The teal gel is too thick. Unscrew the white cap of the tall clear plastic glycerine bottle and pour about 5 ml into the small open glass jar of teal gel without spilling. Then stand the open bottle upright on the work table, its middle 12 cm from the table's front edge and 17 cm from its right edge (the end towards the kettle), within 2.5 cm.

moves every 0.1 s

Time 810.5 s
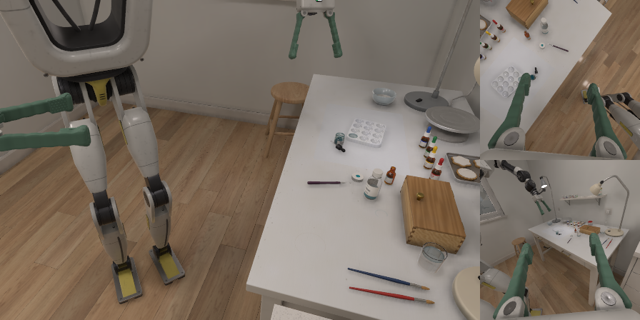C536 R433571380584511553553499415124e302548380 L557586495505591458402497482124e533468583

hold
R500503500 L500503500
R500510500501500500500e499508498 L500509501501500500500e501501494
R500518501e498517496 L499516501e500503489
R500523501501500501500e497524496 L499521500501500501500e499507488
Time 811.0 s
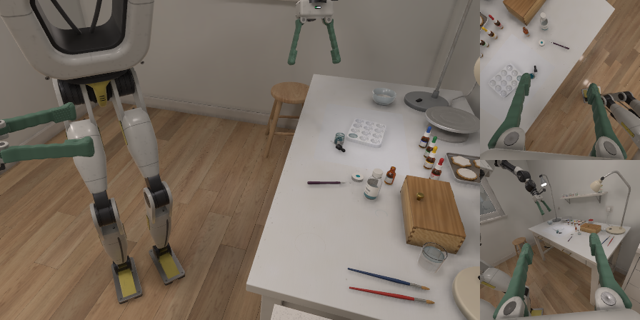C536 R434578381584511553553500415124e302552380 L556592495505591460402497482124e534469580

R500523499e497525496 L500522499e499511489
R499526500e498526496 L500525500e500514490
R500521500e498525497 L500523501e499513491
R500518500e498523497 L500520500e498512493
R500519500e498522497 L500518500e498513494
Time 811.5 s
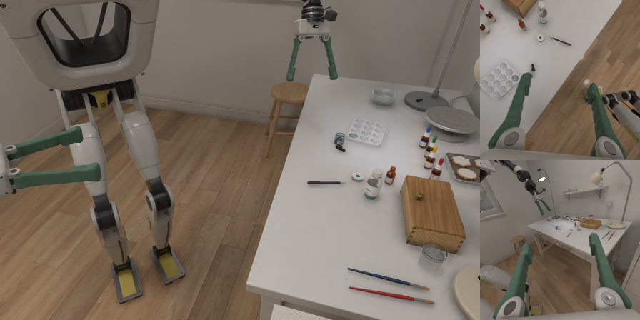C536 R433591380584511553553501415124e300565378 L556604495504592460402497482124e534477575

R500518500e498521497 L500517500e497513494
R500518500e498522498 L501519499e498514494
R500519500e499523498 L501521500e499515494
R500518500e499522498 L500520500499500500500e498515495
R500518500499500499500e499522498 L500519499e498515496
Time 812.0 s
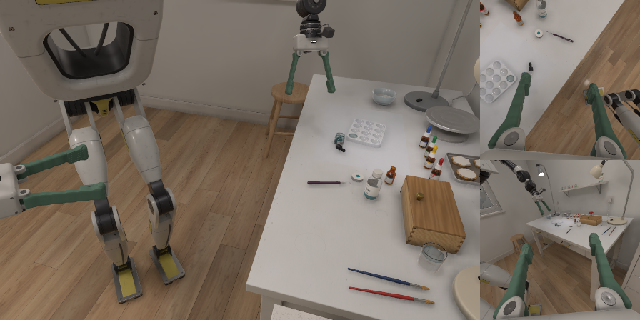C536 R433600380584511553553501415124e299578376 L556614495504591459402496482124e533485572

R500519500e499522499 L500519500e498516496
R500520499e500522499 L500520500e499517496
R500520499e500522499 L500520499e500517496
R501517500e500521499 L500517499499500499500e498514496
R501511500e499517498 L500511499e495510497
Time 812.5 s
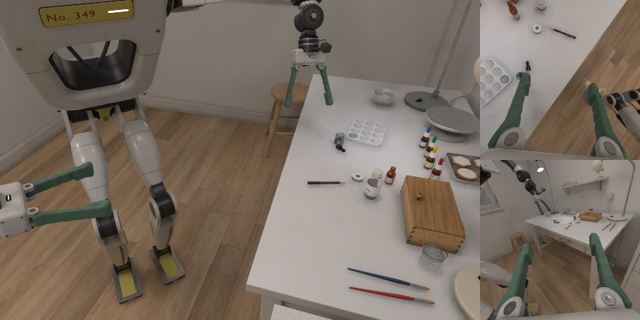C536 R434610380584511553553499415124e299590376 L556625495505591459402497482124e532493569

Re499509499 L501505500e497505498
hold
hold
hold
hold
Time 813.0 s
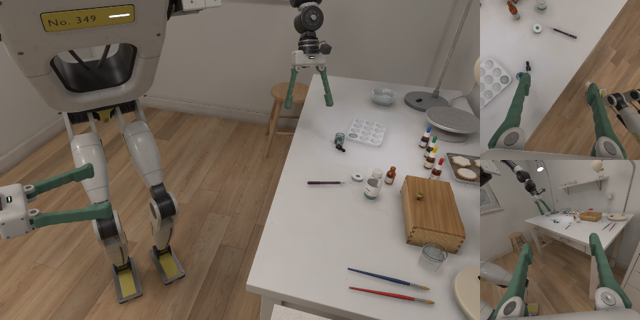C536 R434611380584511553553499415124e299592375 L557626495505591458402497482124e531495569

R505500502502502504497 L502502495498499499500
R512500504504505509489 L505503489495498498496
R520500506504508512500 L509505484493496497500
R526500508503510514482 L513507478490495496492
R528499509502511515500 L514509474488494495500
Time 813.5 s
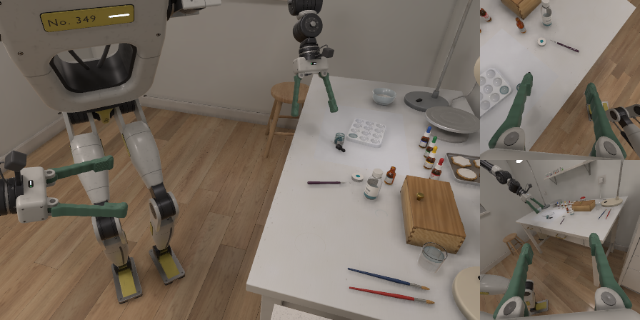C536 R443611383587525543540514410124e302593374 L561628486513584448403500476116e535501571

R528499509501512515474 L514509473488494494497
R529499509500512514500 L515509472488494494500
R529500509500512515482 L515510473487494494496
R529500509500512515500 L515511473487493494500
R529499509500513514493 L515511473487493494497
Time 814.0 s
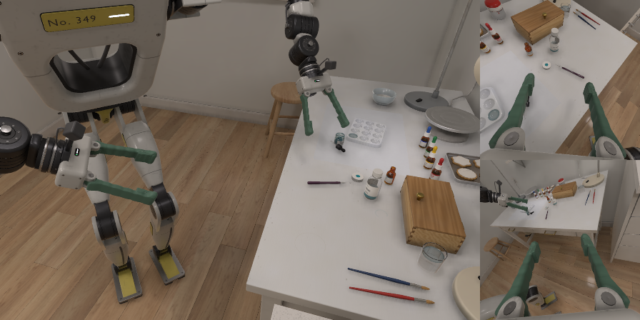C536 R459611388584548523514523404089e319591368 L569634471528568432407503464107e543519572

R528499509500513514500 L515511472487493494500
R528499509500513515493 L515512472487493494496
R528500509500513515500 L515513473488494494500
R529499509500513514494 L515514474488494494496
R528498510500513514500e568460497 L515514474487493494500
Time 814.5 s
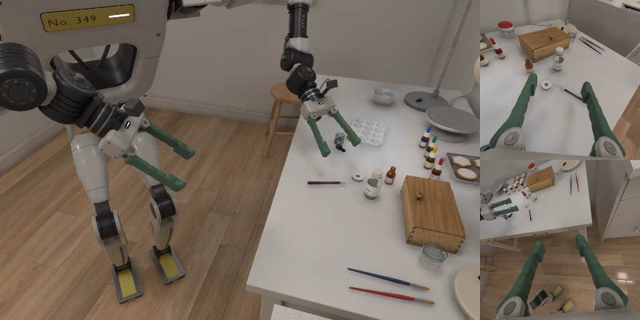C536 R475610394572569504484523404071e352580361 L578641456543547423412502453098e551544566

R527498510500513514494e567447501 L515514473487493494496
R526498509500514513500e564439507 L514514475488494494500
R524499508501514512500e557441513 L512512478489494494500
R518499506503513509500e544453516 L509509483492495496500
R512498504504512506500e527467512 L505506488495497497500
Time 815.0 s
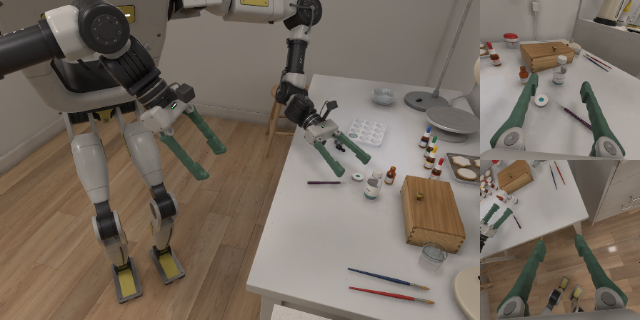C536 R488609398555583490456520412065e383551366 L585647444554528421417500444094e554569556

R505499502502507503500e515482508 L502502494497499498500
R501500501500502501497
hold
L500500500
hold
hold
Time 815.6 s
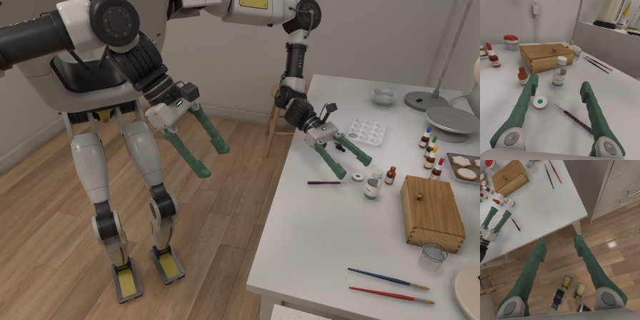C536 R488609398554584489452520415062e387547368 L585647443554526420417500444094e553572554

R500500499511517498500 L504503495500499500492
R500500499523535495500 L508506489500499500480
R501500500526541494500 L511508484500500500500
R500501500526541495500 L514510481500500500474
R500500501526540495500 L515509480
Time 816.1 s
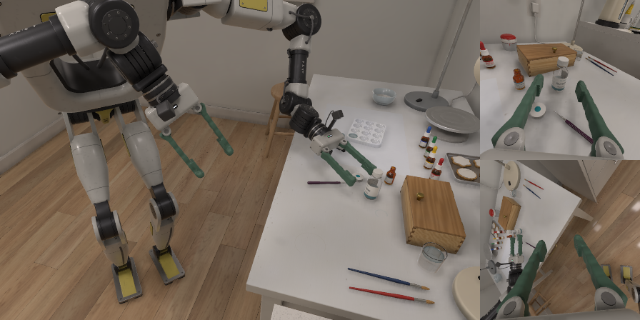C536 R488609398554584489419548466062e387553368 L590651437555526421418500443065e553577550

R500500500526540495500 L514507480500500500494
R500501500525539495500e502507502 L511506483
R501500500524537495500e500495500 L508504488
R500500501519530496500 L505503492
R500500500510516498500 L503501496
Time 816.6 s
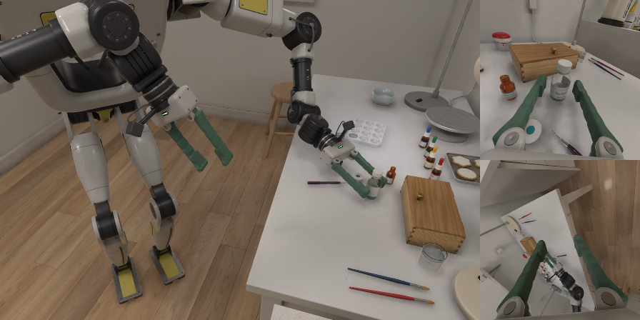C536 R489609398554584489428552546062e388555369 L596654429555525420418500443059e553582545

R500500500503505500500
hold
L500500500501500500460
L500500500501500500460
L500500500500500500460
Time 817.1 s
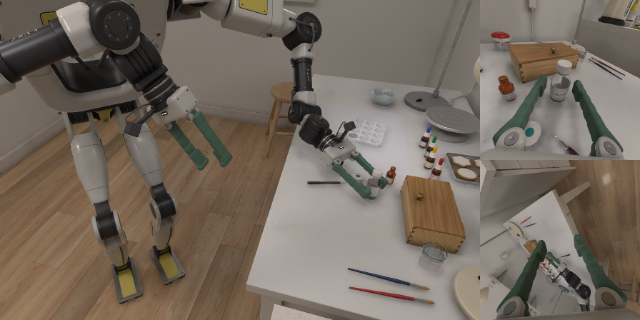C536 R489609398553584489431551551062e388555369 L596654428555526421418500443053e553582545

L500500500500500500460
L500500500500500500460
hold
hold
hold
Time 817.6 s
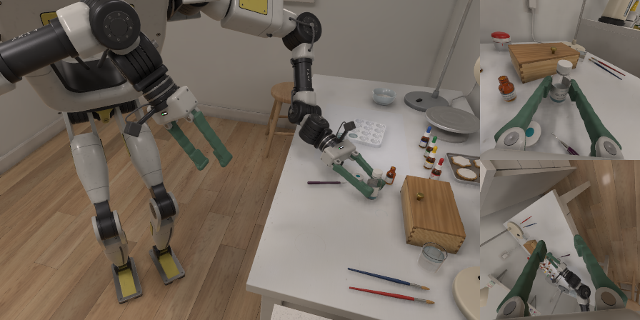C536 R489609398553584489431551551062e388555369 L596654428555526421418500443035e553582545

R500500500504505499500 L499498500500501500500
R500500500513519497500 L496492498500502499500
R500500500520531496500e499499499 L492486496500503498500
R500500500522535496500e500492499 L486481493501505497500
R500499500522536496500 L481478490501507496500
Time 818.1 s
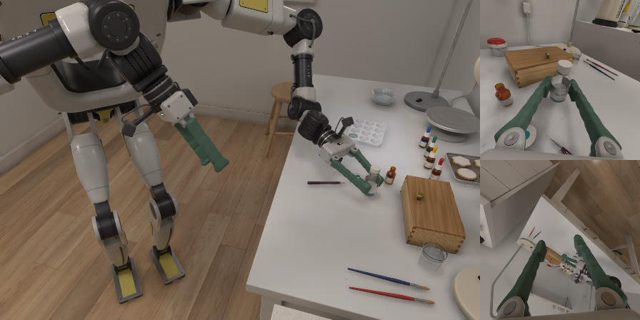C536 R489609398554584490455539580062e388555369 L593650427553525419416502446035e554579546

R500500501523536495500 L475480487501509494500
R500501500523536495500e499498499 L470484484501510493500
R500501499521533496500e498493498 L465488481502511493500
R502501499514521498500e501494500 L460493479502513492500
R505503499508511499497e501495500 L456497478502514491500e501504490
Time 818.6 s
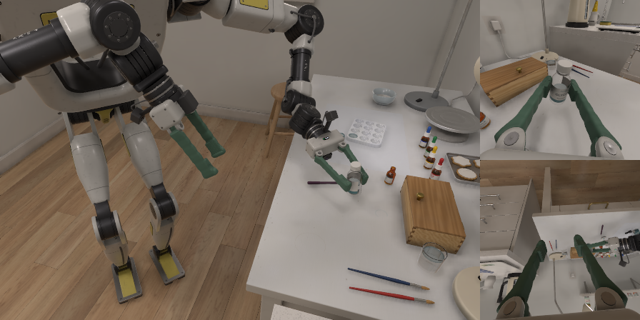C536 R489610398553584489519501598062e388554369 L574641417538522410408516465035e555577546

R509505498506509499500e501493500 L455498477502515491500
R512507497507511498495e504492502 L455498476502515491500
R513509496508513498500e504493502 L454499477502514491500
R513508496508513498500e504494502 L455498477502514491500
R513508496509513498500e506501504 L454498477503515491500
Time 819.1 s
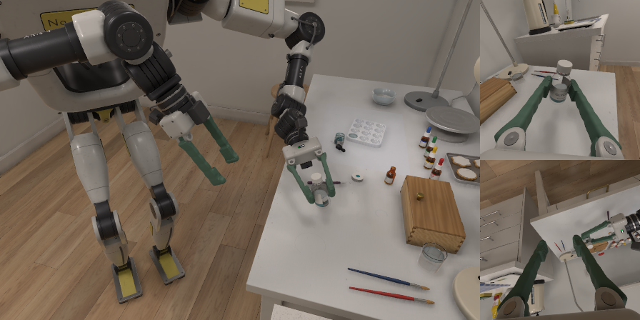C536 R495613396553584489540486591057e391550370 L549639404517521404406534491035e555581539

R513508496509514498496 L454498477503515491500
R513508496508514498500 L455498477503514491500
R513509497508513498500 L455498478503514492500
R513508497508512498500 L457498479502514492500
R511507497507511498497 L462499481502512492500
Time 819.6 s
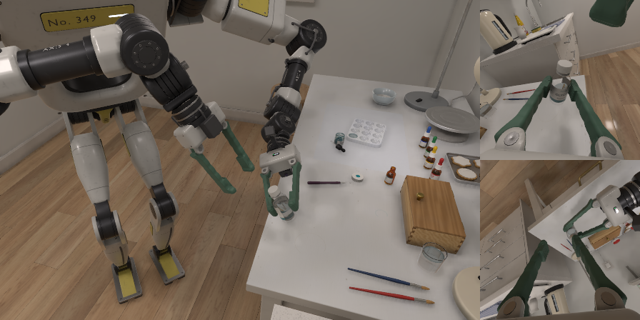C536 R502618394553584490559472576053e395555374 L527639393497524403413548515035e555585529

R509505497505509498500 L472499486502509494500
R506503499504506499500 L482499492501506497500
L491500497
R500500500 L498500499500501500500
hold
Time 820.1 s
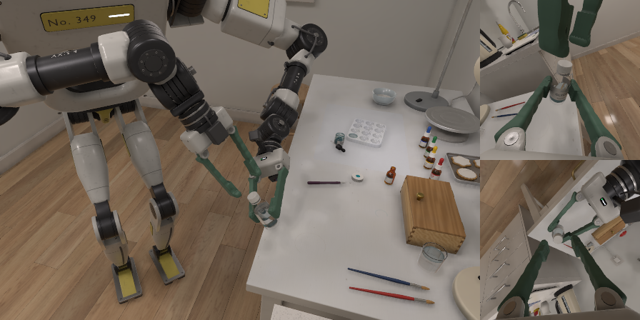C536 R505620393553584490567466566050e397557375 L515639387487527405420554526035e555586525

hold
R502504499501503499497
R504509497503506499493
R507513496505508500500
R509515496506509499496
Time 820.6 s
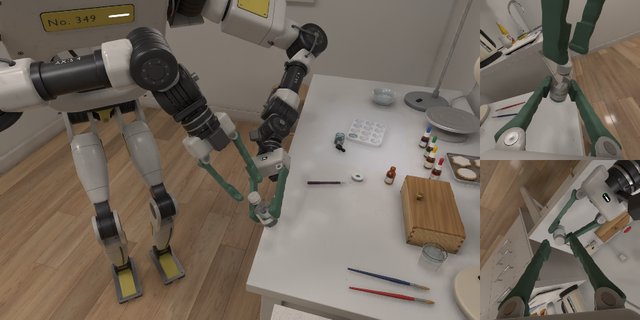C536 R507623392553584489571463559043e398560376 L516638387487527405420554526035e555586525

R509514498505508499500
R506510499503506499500
R503505500
R501501499500501500500
R500499499500501500500
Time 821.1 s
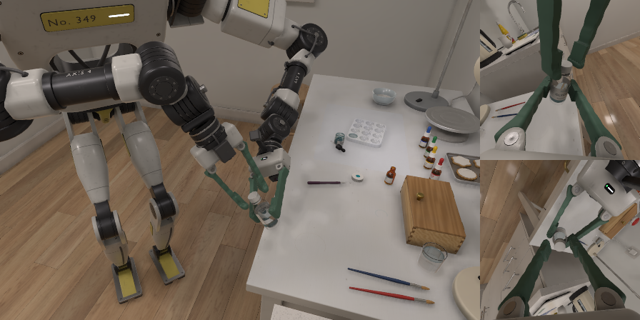C536 R510628391553584489576459551041e399564378 L516638387487527405420554526035e555586525

R500500500500500500460
R500500500500500500500e500497499
R500500500e500497499
Re499499499 L500499500
hold
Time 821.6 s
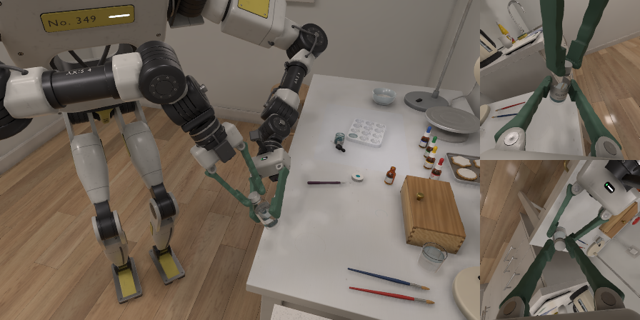C536 R510628391553584489576459550023e399563378 L516638387487527405420554526035e555586525

hold
hold
hold
R500500500500499500500
R500500500496493501500
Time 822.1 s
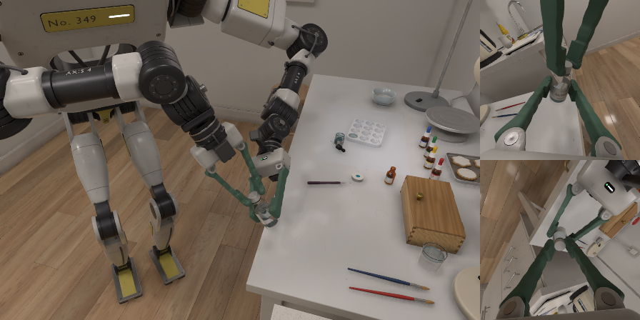C536 R510628391553584489576459551023e399563378 L516638387487527404420554526035e555586525

R500500500491486502500
R500501501486477503500
R500500501481470504500
R500500501477463505500e501478498
R500500501474459505500
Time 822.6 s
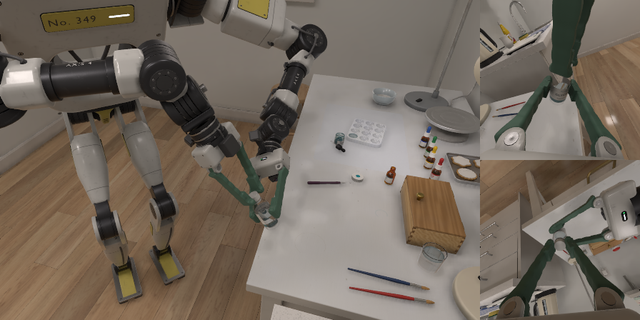C536 R510628391553584489545483588022e399556377 L516639387488526404420554525035e555587525

R500499500473458506500
R500500500474458506500e503476501
R500500500476461505500 Le502497498
R500500500477464505500
R500499500478466505500e500491501
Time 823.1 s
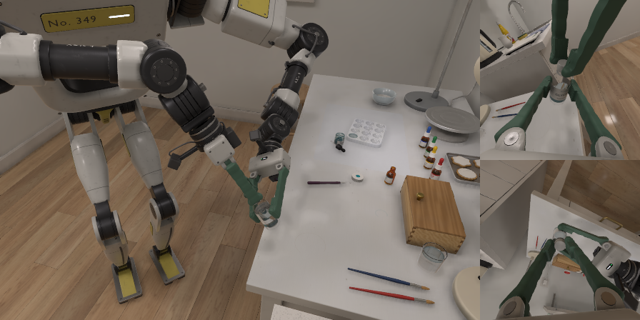C536 R510628391553584489478527594022e401544378 L516638387487527405420554526035e555586524

R500500501479466504500e499504499
R500500500479466504500e499503499
R500500500479466504500e499501499
R500500500479466504500e501502500
R500500501479466504500e500498500
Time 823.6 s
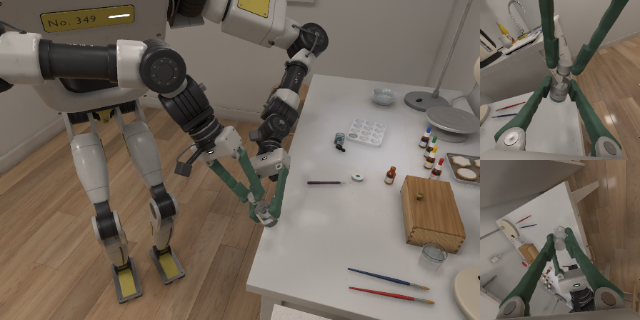C536 R510627391553584489424553537022e400544377 L516638387487527405420554526035e555586524

R500500500479466504500e500499500
R500500500478466504500e500500500
R500500500478466504500e499501499
R500500500479466505500e500500500
R500500500479466505500e500499500
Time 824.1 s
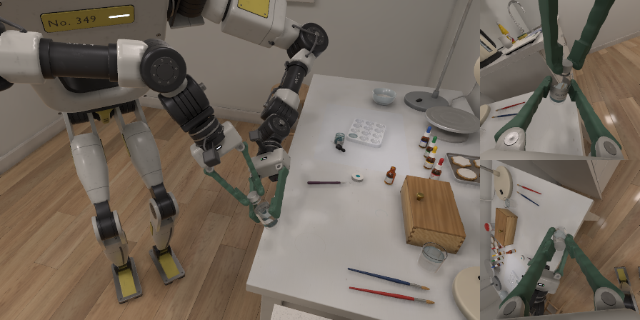C536 R510627392553584489418548469022e401544378 L516639387487527405420554526035e555586524

R500499500479466504500e499501499
R500500500479466504500e499503499
R500500500479466504500e500500500
R500500500479466504500e499502499
R500500500479466504500e499500499
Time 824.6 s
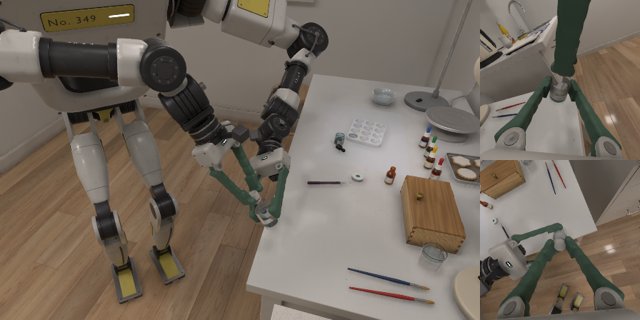C536 R510627391553584489456516412022e400544377 L516638387487527405420554526035e555585524

R500500500479466504500e500498500
R500500500479466504500e500499500
R500500501479466504500e499500499
R500500501479465505500e499502499
R500499500478465505500e500500500
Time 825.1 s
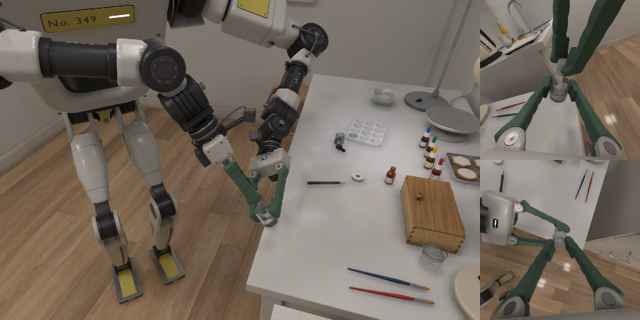C536 R509627392553584489519475405022e400543377 L516639387487527405420554526035e555586524

R500500500479466504500e500499500
R500500500479466504500e499501499
R500500500479466504500e499503499
R500500500479466505500e500502500
R500500500479466505500e501498501
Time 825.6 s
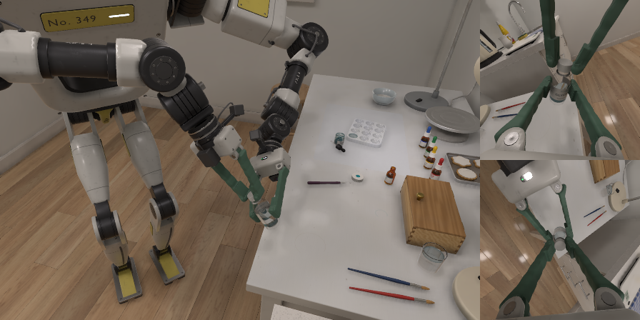C536 R509627392553584489575448460022e400544377 L516638387487527405420554526035e555585524

R500500500478466504500e500498500
R500499500480469504500e500499500
R499499500488481503500
R498498500496493501500
R498496501
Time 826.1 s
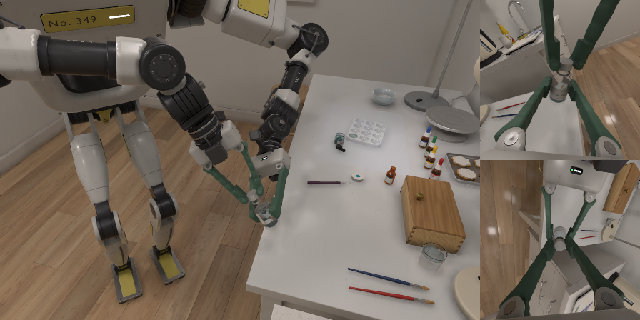C536 R509626392553584489585448510022e400542377 L516638387487527405420554526035e555586524

R497496501
hold
hold
hold
R495492501502503499500
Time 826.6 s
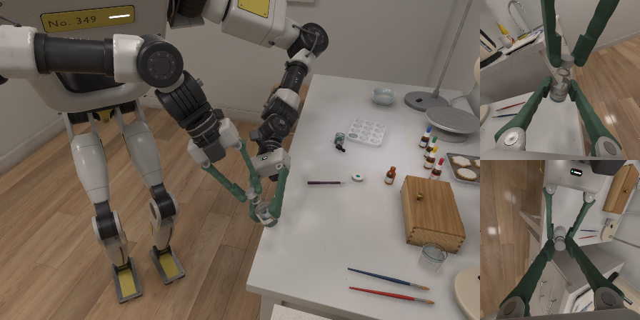C536 R508625392553584489585448510022e399542377 L516638387487527405420554526035e555586524

R491485502504506499500 L500500501
R492485501506510499500 L503501504
R495491500508513498500 L507502507
R500497498509514497500 L510504510
R503501496509515497500 L512505513
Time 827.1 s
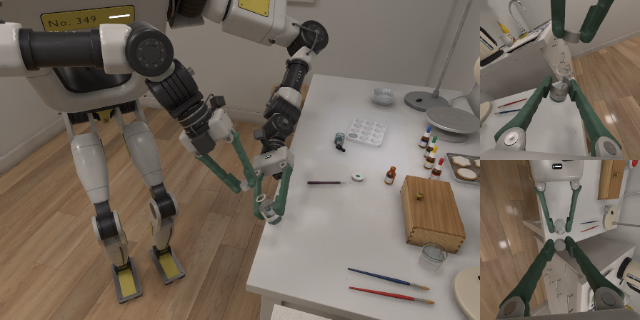C536 R505620392554583489582445486022e396541374 L518639390487527405420554526035e556584527

R504503496509515498500 L513504517500499502500
R504504497509515498500 L514502519501497505500
R504503497509515497500 L514499521501496508500
R504504496509515497500 L512498522501495510500
R504503496509515497500 L512497522501494511500
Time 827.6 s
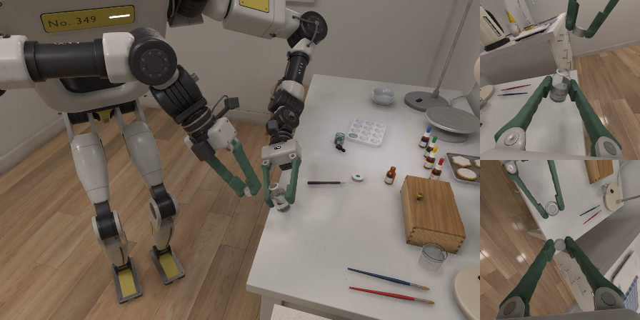C536 R508622389555583488569447451022e397547374 L526640402490527404412542521035e556580537

R504503497509515497500 L513497522501494511500
R504503496509515497500 L513497523501494511500
R505503496509515497500 L512497523501494511500
R505506496509515497500 L512496522501494511500
R505508496509515497500 L513497522501494511500
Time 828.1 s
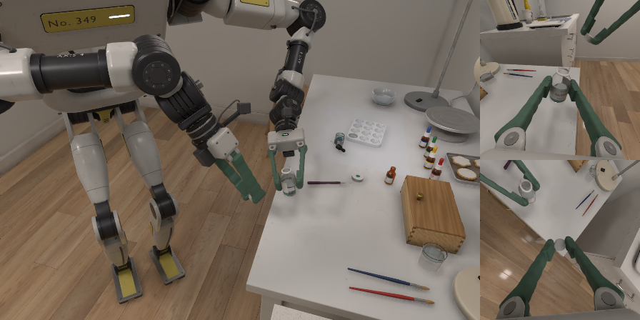C536 R510624387555582487548455425022e398553375 L533638415496528404403522511035e556573547

R505510496509515497500 L512497522501494512500
R506512495509515497500 L512497523501494512500
R507516494509515497500 L512497523501494511500
R508518494509515497500 L512497523501494511500
R508519494509515497500 L513498522501494511500
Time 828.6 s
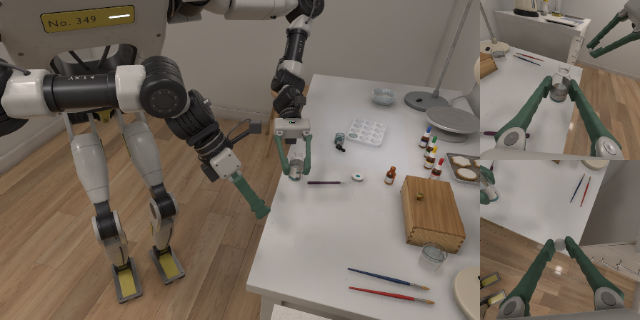C536 R514632384555582486522469407022e399561378 L540636428501530405400499499035e555564555

R508520493509515497500 L513498522501494511500
R509520494509515497500 L512498523501494511500
R508520494509515497500 L512499523501494511500
R508520494509515497500 L512499523501495511500
R508520494509515496500 L512499523501495511500
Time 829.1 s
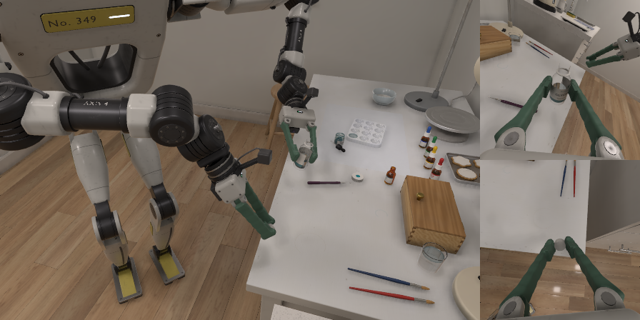C536 R518643381555582485496484401022e402571383 L546636439504532405403480489035e553555562

R509520494509515496500 L513500523501494511500
R508521493509515497500 L513501522501494510500
R506525495507512498500 L513501522501494510500
R504529497504507499500 L513501523501494511500
R502524499501503499500 L513501523501494511500
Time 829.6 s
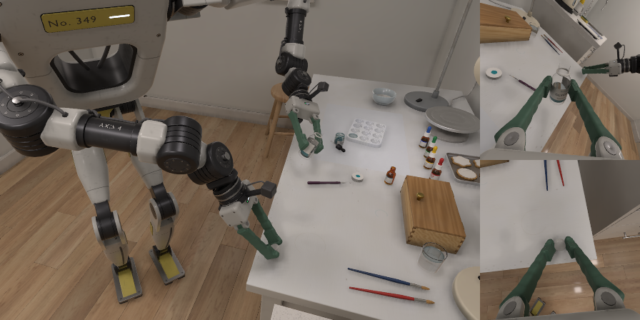C536 R522657378555582484472500404022e405579389 L554636453508535407412459477035e552546566

R501516500500501499500 L513502523501495510500
R499508500 L513502523501495510500e495490508
R499502500500500500515 L513503523501494511500
L513503523501494511500
R500501500500500500520 L512505524501495510500
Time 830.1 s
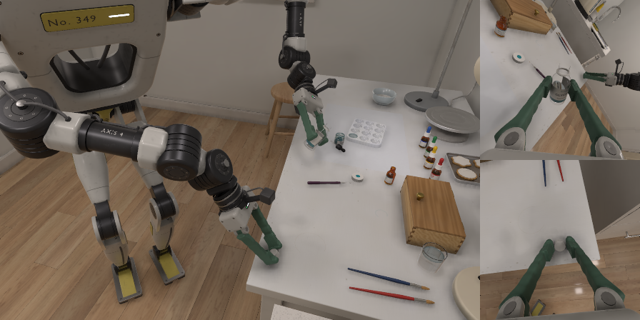C536 R522660378555582483472500404027e405581391 L560637465510539408423444468035e549540570

L513504522501494510500
R500500500500500500508 L514504523501494510500
L513505523501495510500
R499498500 L513505523501495510500
R496491501 L513505523502494510500
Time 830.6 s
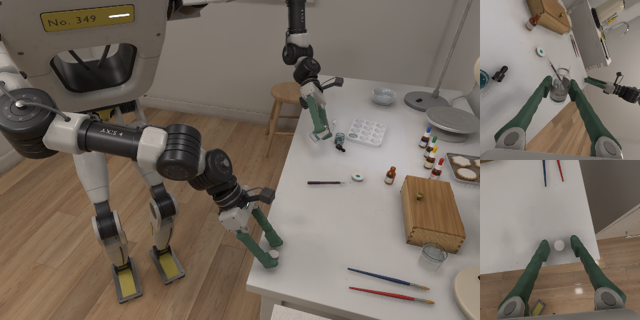C536 R522660379555582483472500404047e405581390 L568640479512543410441430459035e548536571

R492482502500500500507 L513505523502494510500
R485473505 L513505523501495510500
R478467508500500500506 L513505523501495510500
R471465512500500499500 L512505521501495509500
R465466514500500499506 L510505519501495508500
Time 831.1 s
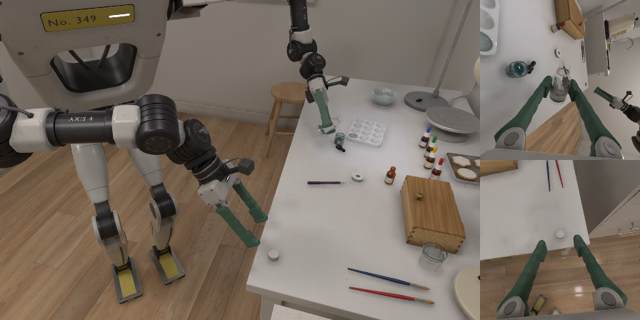C536 R510643383557580483471500404063e395579380 L575643491512547413459422453035e547534572

R462466515500500499500 L508504514501496506500
R462466516500500499506 L505502510501497504500
R464468515500499499500
R467470514e485478484 L501500501500500501500
R474478511500500500500e491469485
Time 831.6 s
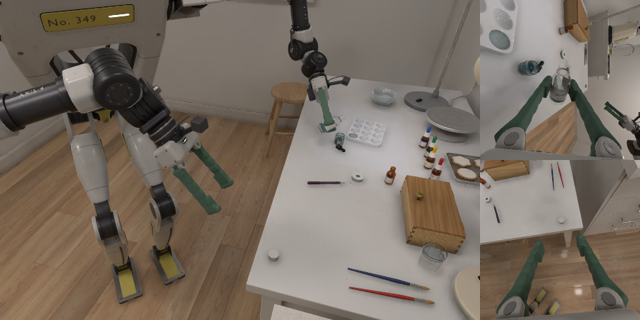C536 R491625391560578482472499404072e382574369 L577644495512548413466420451035e547534572

R483486507e494473489
R492494504e498485495
R498498501501500501503e501492499
R500501501501500501503e501497500
R500500500500500501503e501499500
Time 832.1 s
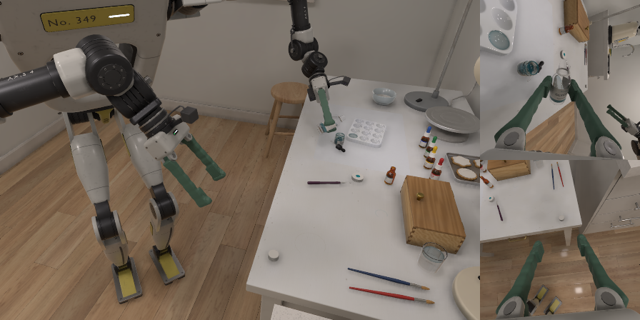C536 R487623392559579482471500404075e380566367 L577644495512549413466420451035e547534572

hold
R500500500500500500500
hold
hold
L499502500499500506500
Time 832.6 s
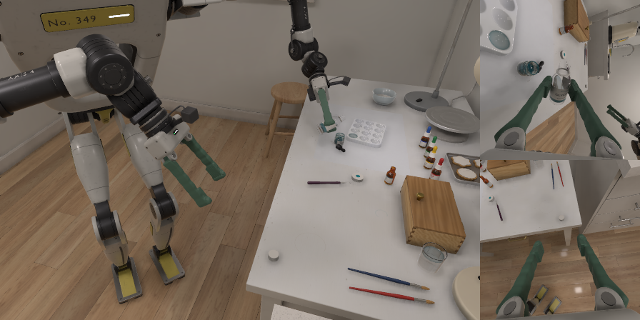C536 R487623392559579482471500404075e381566367 L577644495512549413466420451035e547534572

L498504501498500511500
L498505501497500513500
L498506500497500513500
L498507501498500513500
L498506501498500513500
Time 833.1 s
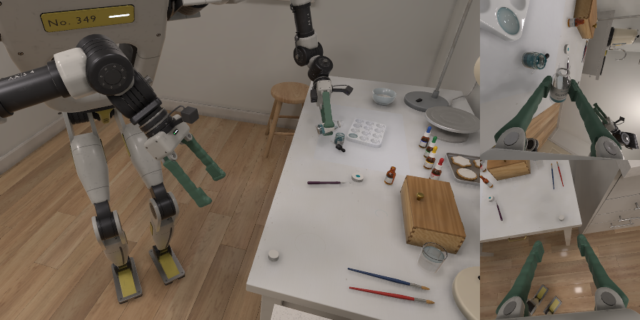C536 R487623392559579482471500404075e381566367 L576647495499546411488412455035e549540571

L499505501498500513500
L499504500498500513500
L500502500498500512500
L500501500498500510500
L500500500498500507500
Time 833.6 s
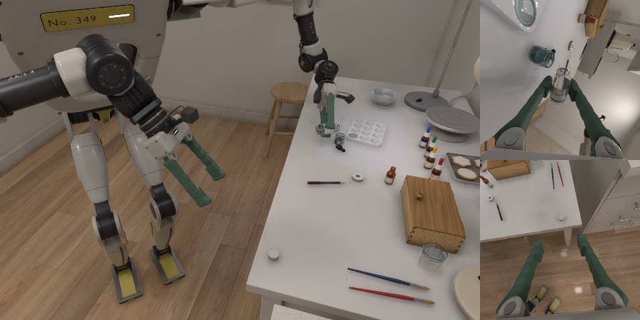C536 R487623392559579482471500404075e381566367 L576649495489541409508409458035e550548568

L500499500499500504500
hold
hold
hold
hold
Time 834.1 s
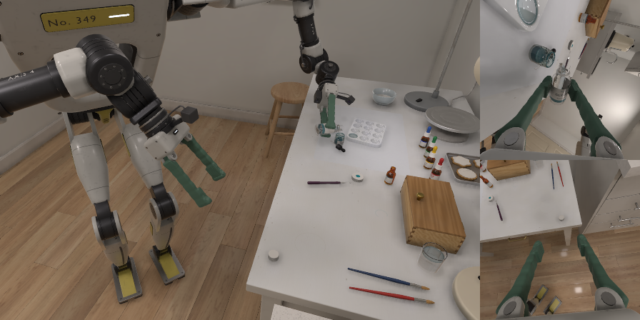C536 R487623392559579482471500404075e381566367 L576648495489540409510409459035e551549568

hold
hold
hold
hold
hold
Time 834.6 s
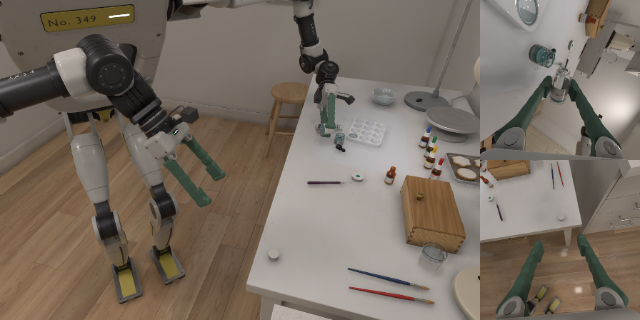C536 R487623392559579482471500404075e381566367 L576648495489540409510409459035e551549568

hold
hold
hold
hold
hold
